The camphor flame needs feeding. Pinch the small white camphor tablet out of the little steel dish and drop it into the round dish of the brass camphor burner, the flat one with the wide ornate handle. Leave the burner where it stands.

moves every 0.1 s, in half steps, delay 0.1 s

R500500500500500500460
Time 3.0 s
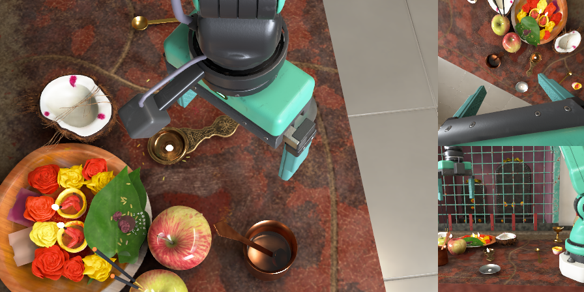C567 R505627305500600500421500561110

R503506507500496500460
R509518516500490500460
R518534532500480500460
R527552548500470500460
R534566564500464500460
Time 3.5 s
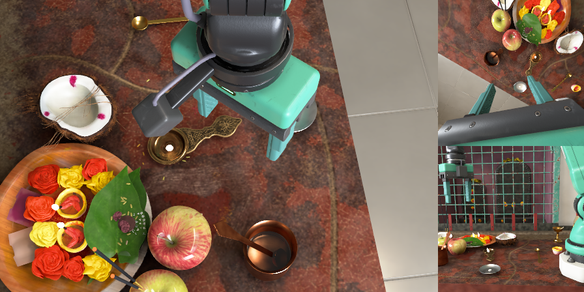C567 R507630309500600500417500556058

R539574571500458500471
R540580573500456500500
R540582573500454500500
R540584573500454500500
R538586573500454500500
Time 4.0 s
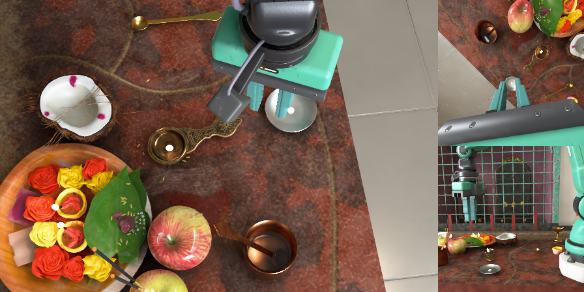C567 R515646323500600500404500528019

R537588571500456500500
R535590566500456500500
R533590560502458500500
R526588550500460500500
R519574537500466500500
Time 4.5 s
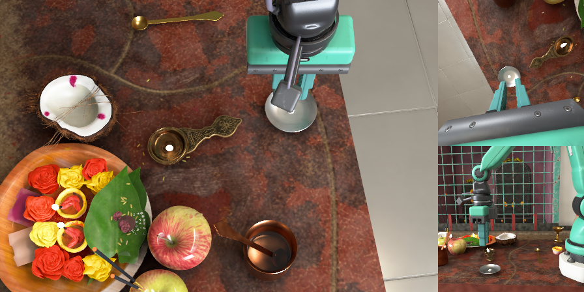C567 R522665337500600500400500496019

R511558525500474500500
R508538512500484500500
R503522505500490500500
hold
R500504502
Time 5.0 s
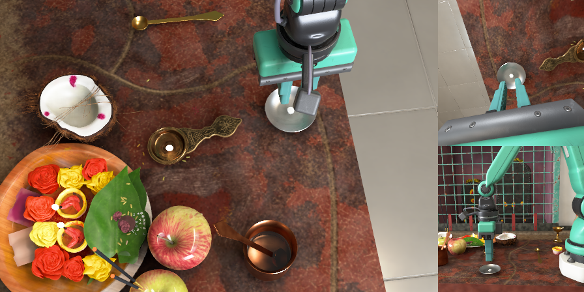C567 R524675341500600500402500481019

hold
hold
hold
hold
hold
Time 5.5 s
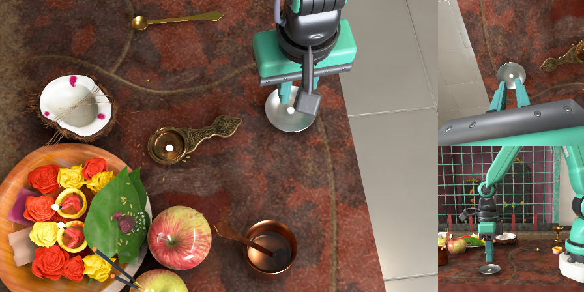C567 R524675341500600500402500481019

R498512498
R499524496
R499534496
R498536498
R498536500
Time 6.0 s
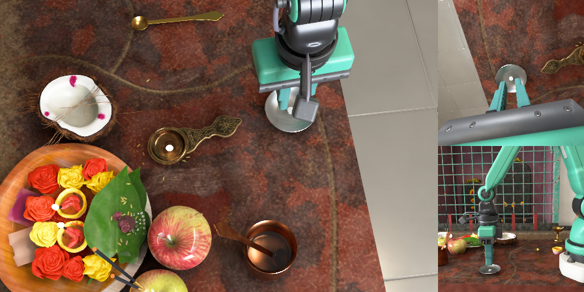C567 R524679341500600500402500481019

R500532500
R500524500500502500500
R500516500
R500510500
hold
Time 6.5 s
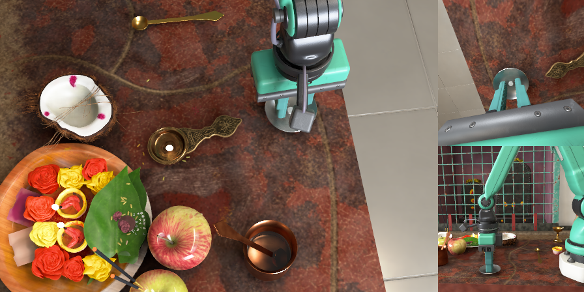C567 R524685341500600500402500481019

hold
hold
R500500500500500500497
hold
R500500500500500500496
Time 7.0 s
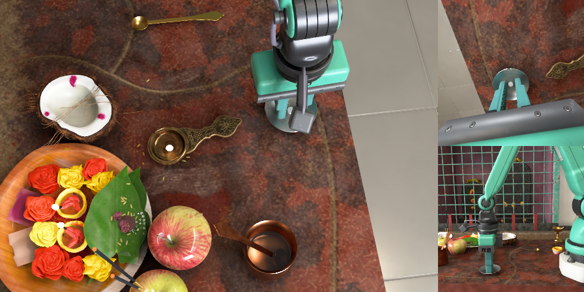C567 R524685341500600500402500482019

hold
hold
hold
R500500500500500500497
hold
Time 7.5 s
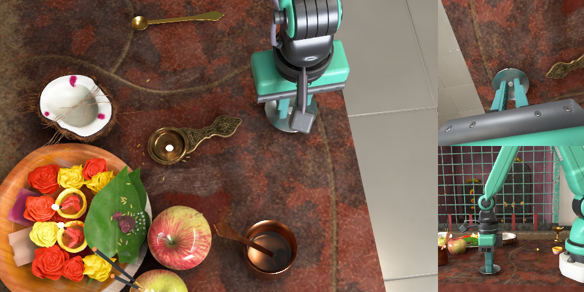C567 R524685341500600500402500482012

R500500500500500500497
hold
R500498500
R498486500500502500500
R492472498500506500500
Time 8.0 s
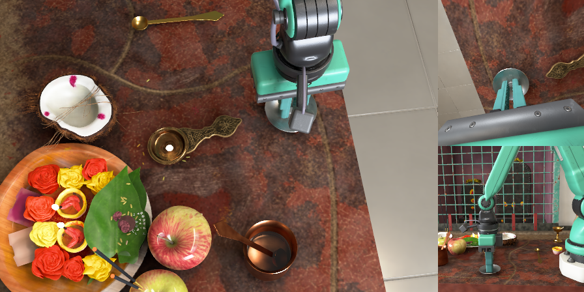C567 R524685341500600500402500482009

R475458493500514500500
R454448487500520500500
R431450478500524500500
R411456474500528500500
R400470469500530500500
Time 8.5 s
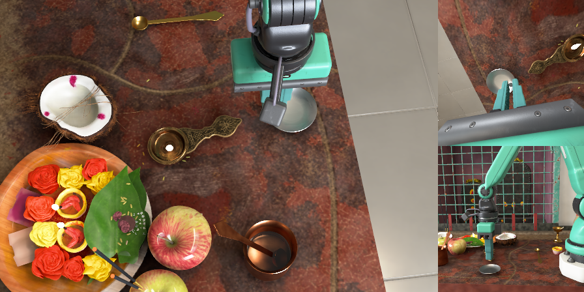C567 R516676338500600500400500493009

R392480468500530500500
R390494467500528500500
R392506468500528500500
R402518472500526500500
R415526475500524500500
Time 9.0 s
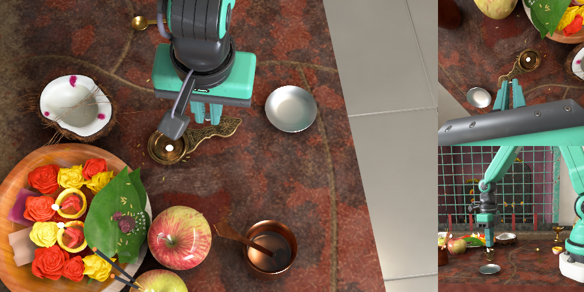C567 R494673331500600500401500514009

R433532480500520500500
R450536484500518500500
R469534490500514500500
R483528494500510500500
R492518498
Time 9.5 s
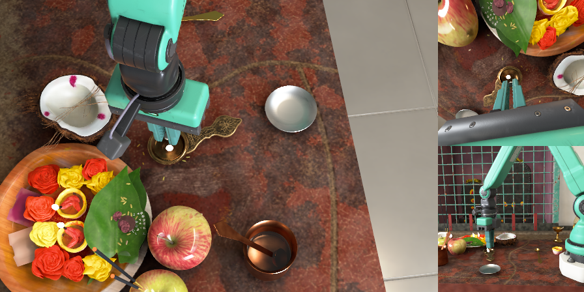C567 R482680328500600500404500527009

hold
hold
hold
hold
R500500500500500500530
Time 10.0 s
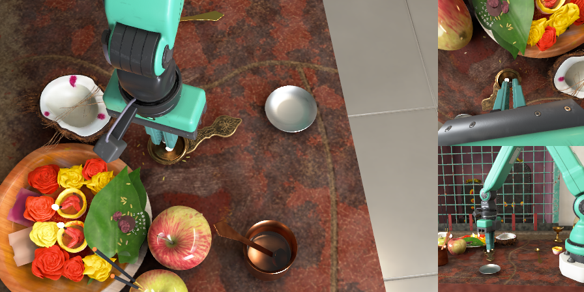C567 R481682328500600500404500529009

hold
hold
hold
R500492500
R502480500
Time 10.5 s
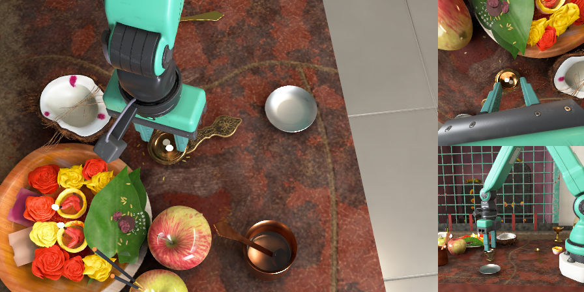C567 R481682328500600500404500529039

R501458504
R504434511
R506416522
R510410533
R511418537
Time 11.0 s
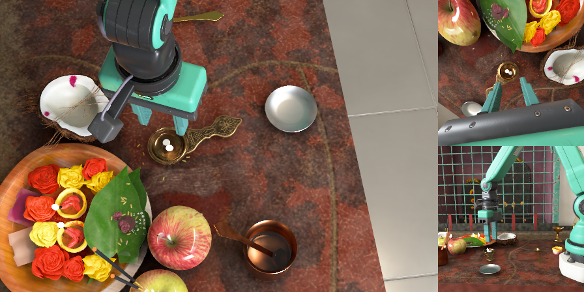C567 R482670330500600500404500529039

R511436537
R510458529
R507478518
hold
hold
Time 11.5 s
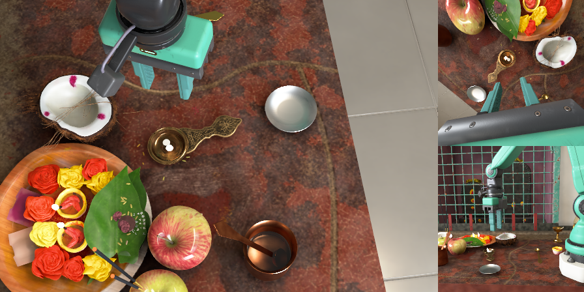C567 R484659336500600500404500529039

hold
hold
hold
hold
hold
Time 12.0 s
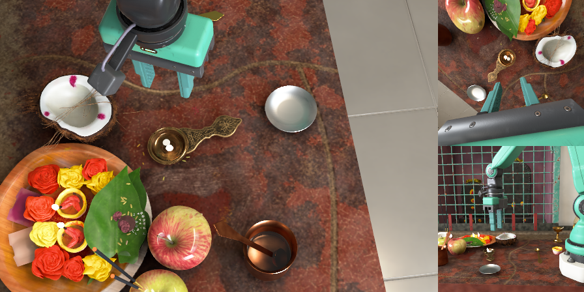C567 R484659336500600500404500529039

hold
hold
hold
hold
hold
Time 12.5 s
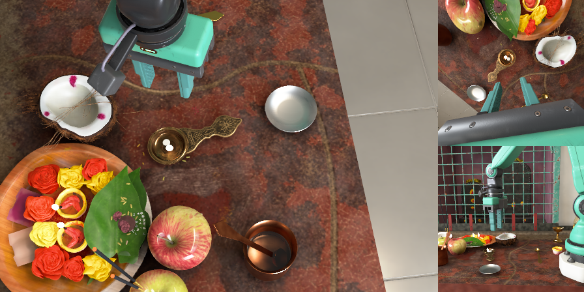C567 R484659336500600500404500529039

hold
hold
hold
hold
hold
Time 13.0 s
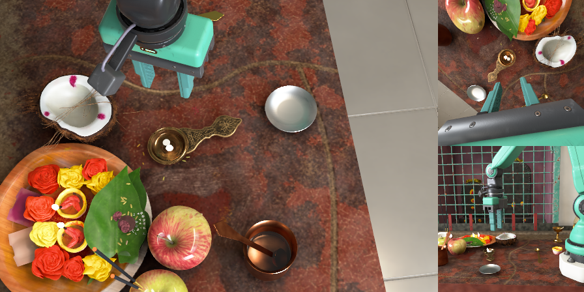C567 R484659336500600500404500529039

done
